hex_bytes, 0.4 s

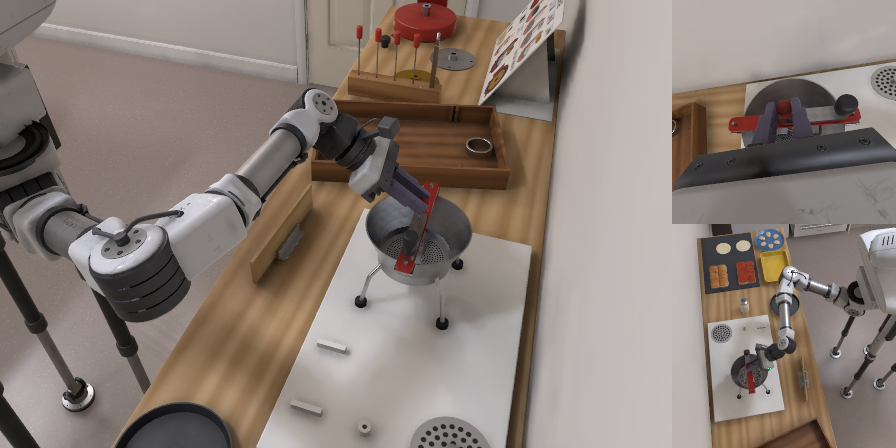R 139 626 717, 78 60 -18, -23 0 -97, 21. Base. Camera 1671, 0 69 73, 100 0 0

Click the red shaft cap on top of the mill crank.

7B780083A8037F6804FEE800800800
